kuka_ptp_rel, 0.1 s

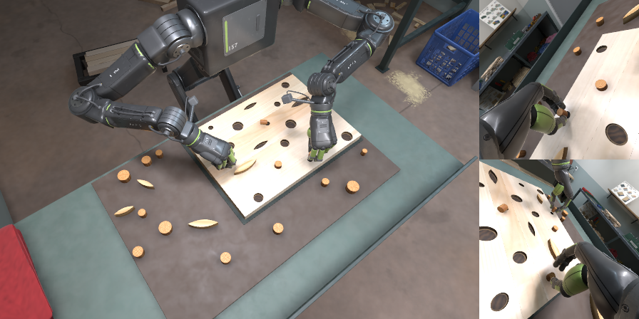R joints -19 67 16 136 74 -61 -4, 345 -269 75, 7 6 -100, 77 64 9, 20, tips 15 29 124, 24 64 125, 6 64 125, -10 42 57, -22 41 52. L joints 82 26 -92 106 49 -64 59, 486 -17 71, 3 -2 -100, -86 50 -3, 10, tips 15 -35 124, 23 -60 125, 6 -58 125, -10 -43 56, -22 -42 51. Torso joints 385. Base. Camera 785 -522 937, -41 30 -86, 59 81 0

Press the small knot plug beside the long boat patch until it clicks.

R: PTP_REL {A1 1.88, A2 0.39, A3 -2.77, A4 -0.60, A5 -0.71, A6 1.01, A7 0.52}
R: GRIP(21.8)
R: SET_ring({ring_x 0.0, ring_y -1.9, ring_z 1.1})
L: PTP_REL {A1 -0.04, A2 0.02, A3 -0.02, A4 0.00, A5 -0.05, A6 0.03, A7 0.00}
L: GRIP(0.0)
L: SET_thumb({thumb_x -0.2, thumb_y 1.3, thumb_z 1.0})
